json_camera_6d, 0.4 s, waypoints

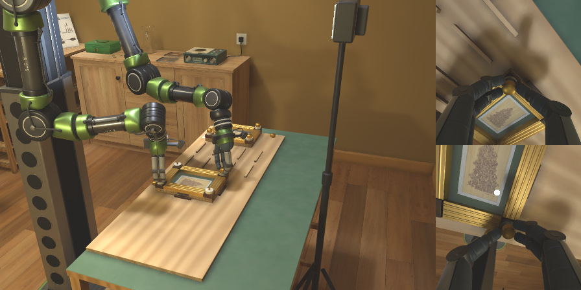R -191 103 1387, 2 93 36, 4 36 -93, 18, tips 0 -19 144, 12 16 146, -12 16 147. L 20 77 1435, -2 87 49, 33 47 -82, 17, tips 0 20 144, 12 -14 146, -12 -15 146. Camera 1572, -1 -90 -43
{"right": {"position": [-0.191, 0.103, 1.387], "rotation": [0.999, -0.032, 0.031, 0.040, 0.359, -0.932], "gripper": 0.018, "thumb": [0.000, -0.019, 0.144], "index": [0.012, 0.016, 0.146], "middle": [-0.012, 0.016, 0.147]}, "left": {"position": [0.020, 0.077, 1.435], "rotation": [0.945, -0.146, 0.291, 0.325, 0.472, -0.819], "gripper": 0.017, "thumb": [0.000, 0.020, 0.144], "index": [0.012, -0.014, 0.146], "middle": [-0.012, -0.015, 0.146]}}

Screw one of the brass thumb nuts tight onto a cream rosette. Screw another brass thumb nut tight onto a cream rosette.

{"right": {"position": [-0.191, 0.103, 1.387], "rotation": [0.988, -0.079, 0.130, 0.149, 0.363, -0.920], "gripper": 0.000, "thumb": [0.000, -0.008, 0.140], "index": [0.012, 0.006, 0.143], "middle": [-0.012, 0.005, 0.143]}, "left": {"position": [0.019, 0.078, 1.433], "rotation": [0.906, -0.192, 0.378, 0.424, 0.443, -0.790], "gripper": 0.000, "thumb": [0.000, 0.011, 0.142], "index": [0.012, -0.007, 0.143], "middle": [-0.012, -0.007, 0.144]}}
